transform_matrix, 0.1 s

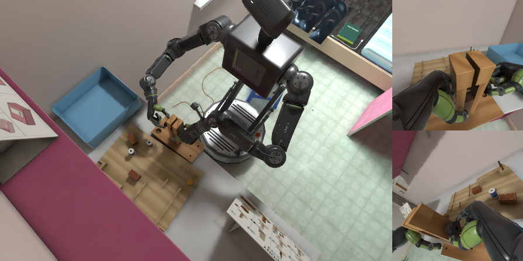R 491 -153 157, -13 96 -26, 98 8 -17, 20, tips 15 22 124, 15 70 125, 7 45 66, -10 42 59, -22 40 53. L 480 -72 141, 5 -57 -82, -100 -9 0, 43, tips 15 -7 124, 15 -86 125, 6 -44 74, -10 -40 66, -22 -39 60. Base. Camera 741 265 1261, -27 -24 -93, -68 74 1
right matrix: 0.138 0.982 -0.126 0.491 0.281 0.083 0.956 -0.153 0.950 -0.167 -0.265 0.157; gripper: 0.020; thumb: 0.015 0.022 0.124; index: 0.015 0.070 0.125; middle: 0.007 0.045 0.066; ring: -0.010 0.042 0.059; little: -0.022 0.040 0.053
left matrix: 0.077 -0.996 0.049 0.480 -0.814 -0.091 -0.573 -0.072 0.575 0.004 -0.818 0.141; gripper: 0.043; thumb: 0.015 -0.007 0.124; index: 0.015 -0.086 0.125; middle: 0.006 -0.044 0.074; ring: -0.010 -0.040 0.066; little: -0.022 -0.039 0.060
base: 0.000 0.000 0.000

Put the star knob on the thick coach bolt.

right matrix: 0.137 0.982 -0.126 0.490 0.281 0.083 0.956 -0.149 0.950 -0.167 -0.265 0.157; gripper: 0.005; thumb: 0.015 0.028 0.123; index: 0.016 0.065 0.124; middle: 0.007 0.045 0.065; ring: -0.010 0.042 0.058; little: -0.021 0.040 0.054
left matrix: 0.076 -0.996 0.049 0.480 -0.814 -0.091 -0.573 -0.073 0.575 0.004 -0.818 0.141; thumb: 0.015 -0.007 0.125; middle: 0.005 -0.044 0.074; little: -0.021 -0.039 0.060
